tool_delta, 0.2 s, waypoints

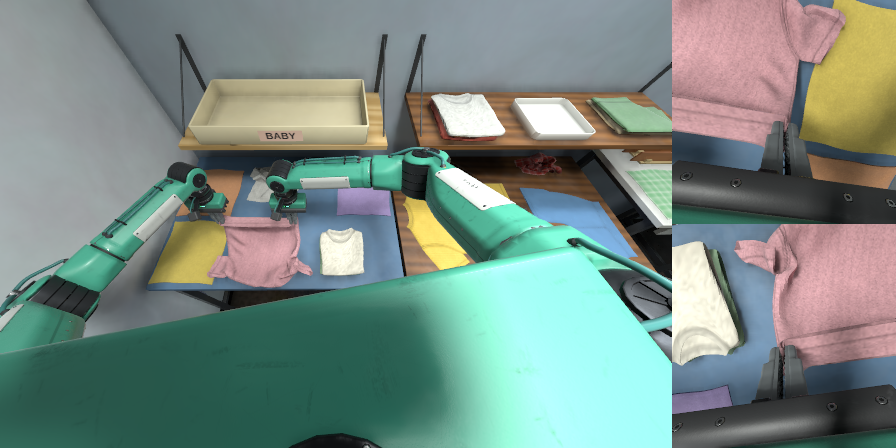R -150 684 409, 0 100 -9, -100 0 0, 4. L -410 683 409, 1 100 -7, -100 1 0, 3. Base. Camera 847, 0 87 50, 100 0 0

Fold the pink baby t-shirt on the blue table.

R474499516500497500498 L476502516499496500499 B500500500
